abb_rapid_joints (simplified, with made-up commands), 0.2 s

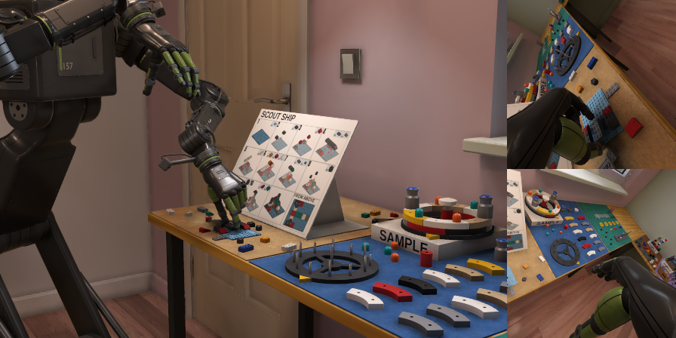R joints 75 43 -57 117 -125 99 -120, 492 -166 347, 0 0 -100, 100 0 0, 96, tips 15 -12 123, 21 106 124, 4 106 125, -13 107 122, -28 104 102. L joints 51 24 -86 90 15 -61 48, 502 51 23, 14 22 -96, -87 50 -1, 22, tips 14 -22 124, 15 -73 125, 7 -45 65, -10 -42 58, -22 -41 52. Torso joints 469. Base. Camera 1265 -1253 416, -47 87 -17, 88 47 -1
T_ROB_R: MoveAbsJ [74.6,43.1,-56.8,116.9,-125.2,98.9,-120.1], v10, fine, tool0;
T_ROB_R: g_MoveTo 96.0;
T_ROB_R: Set_thumb [14.9,-12.0,123.1];
T_ROB_R: Set_index [21.1,105.6,124.2];
T_ROB_R: Set_middle [3.9,106.3,125.3];
T_ROB_R: Set_ring [-12.5,106.7,121.6];
T_ROB_R: Set_little [-28.2,104.4,102.2];
T_ROB_L: MoveAbsJ [50.7,24.3,-86.1,90.4,14.9,-60.7,48.1], v10, fine, tool0;
T_ROB_L: g_MoveTo 22.3;
T_ROB_L: Set_thumb [14.1,-21.7,124.1];
T_ROB_L: Set_index [14.6,-73.0,125.2];
T_ROB_L: Set_middle [6.6,-44.9,64.7];
T_ROB_L: Set_ring [-9.8,-42.0,57.7];
T_ROB_L: Set_little [-21.6,-40.9,52.5];
Set_torso [468.8];
Set_base [0.0,0.0,0.0];

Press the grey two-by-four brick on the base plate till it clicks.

T_ROB_L: MoveAbsJ [51.3,27.3,-83.6,91.6,23.0,-55.9,46.0], v60, fine, tool0;
T_ROB_L: g_MoveTo 22.6;
T_ROB_L: Set_thumb [14.3,-21.3,124.1];
T_ROB_L: Set_index [14.6,-73.2,125.2];
T_ROB_L: Set_middle [6.6,-44.9,70.7];
T_ROB_L: Set_ring [-9.8,-39.0,61.7];
T_ROB_L: Set_little [-21.5,-39.9,56.3];
Set_base [-0.1,0.2,0.0];
